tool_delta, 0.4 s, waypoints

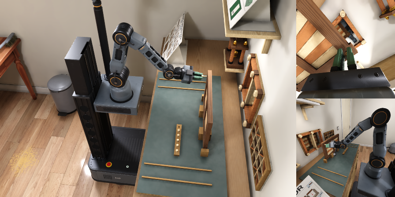R 271 1071 1211, 98 21 -2, 12 -50 86, 11. Base. Camera 1322, -2 72 70, 100 3 0

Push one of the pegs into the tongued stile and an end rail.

R496500516499501500495 B500500500
